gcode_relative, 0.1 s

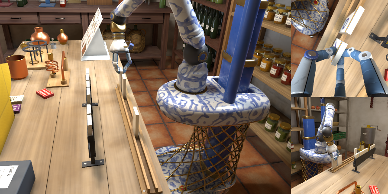R 385 -118 113, 0 31 -95, 100 0 0, 8, tips 0 -15 146, 8 7 143, -7 7 143. Base. Camera 518 970 577, -21 -85 -48, -98 21 5

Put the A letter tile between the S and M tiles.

G91 G1 X2.9 Y0.8 Z14.8 A0.0 B0.0 C0.0 S0.0
